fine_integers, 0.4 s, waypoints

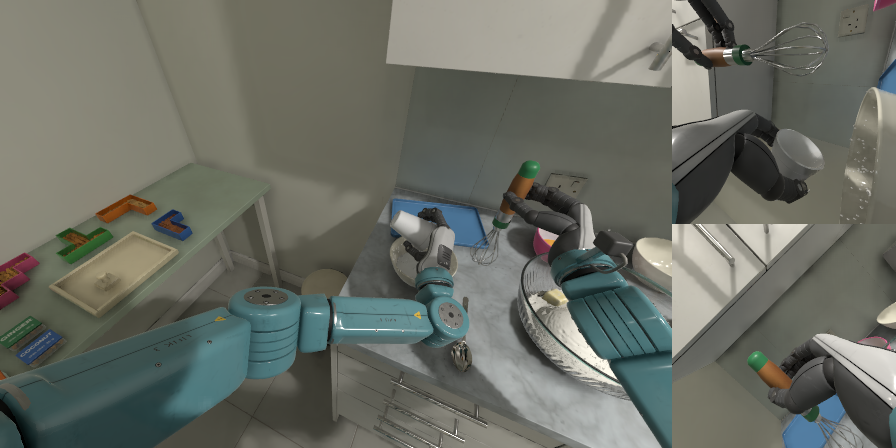R 549 -210 298, 75 66 0, 66 -75 5, 22, tips 16 33 123, 21 70 126, 4 70 126. L 594 -75 151, 83 43 -35, -53 40 -75, 56, tips 14 -10 124, 21 -82 126, 5 -80 125. Base. Head 12 41. Camera 122 17 558, 74 15 -66, 20 -98 0
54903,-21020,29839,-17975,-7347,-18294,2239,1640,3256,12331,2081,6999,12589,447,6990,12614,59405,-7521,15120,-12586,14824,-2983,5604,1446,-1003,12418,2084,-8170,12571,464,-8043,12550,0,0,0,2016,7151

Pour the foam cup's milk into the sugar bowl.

54895,-21018,29863,-17973,-7351,-18297,774,1964,5851,11236,2044,5287,12145,401,5978,12294,59478,-6937,15031,-13382,14975,-3610,4107,1506,-1580,12455,2073,-7958,12560,485,-7798,12521,7,-9,-1,2013,7151
